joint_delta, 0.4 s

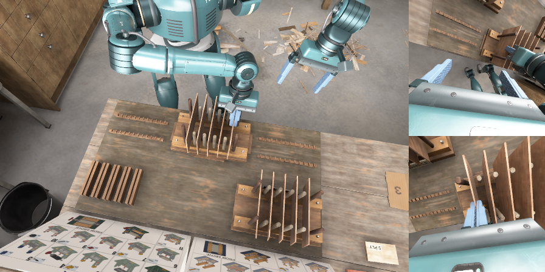R joints 111 4 -105 83 -81 85 -74, 486 21 152, 22 -14 -97, -49 -87 1, 2. L joints 126 49 -108 90 -55 84 -163, 489 211 274, 9 -33 -94, -39 -88 27, 110. Torso joints 362. Base. Camera 841 -198 874, -42 14 -90, 32 95 0

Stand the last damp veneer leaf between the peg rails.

R497500499501498497502515 B500500500
